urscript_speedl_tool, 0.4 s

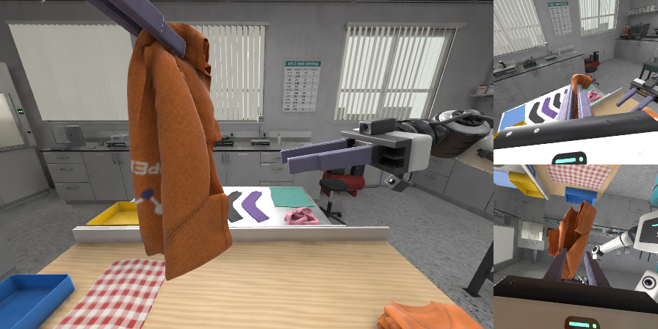R 77 77 271, -99 17 -1, 1 0 -100, 45. L -115 -99 296, 41 31 86, 90 0 -43, 9. Base. Head 0 17. Camera 595, 0 30 95, 100 0 0

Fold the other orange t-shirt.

speedl(in_tool([-0.084, -0.015, 0.067, 0.00, -0.18, 0.00]), a=5) # right
rq_move(166) # right
speedl(in_tool([-0.001, 0.000, 0.001, 0.00, 0.00, 0.00]), a=5) # left
rq_move(242) # left
set_base([0.000, 0.000, 0.000])
set_head([0.00, 0.00])
